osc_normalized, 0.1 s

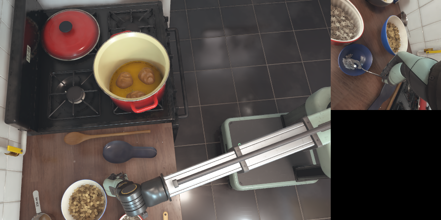R 887 124 58, -21 -50 -84, 95 11 -31, 0, tips 14 40 124, 24 50 126, 5 53 125, -11 43 56. Camera 739 177 1059, -4 -29 -96, -100 10 1

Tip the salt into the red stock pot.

[-0.011, -0.010, -0.005, 0.007, 0.066, -0.045, 1.00, 0.007, -0.001, -0.004, 0.000, 0.000, 0.000, 0.000, 0.000, 0.000, 0.000, 0.000, 0.000]
